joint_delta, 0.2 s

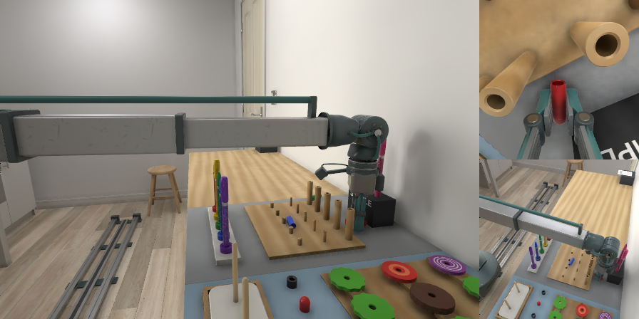R joints 2 89 284 285 0 -89 23, 1075 -39 837, -1 1 -100, 42 91 0, 13. Torso joints 596. Base. Camera 701 -599 1141, 15 96 -22, 99 -15 -2

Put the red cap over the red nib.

R500503500500500498500487 B500500500
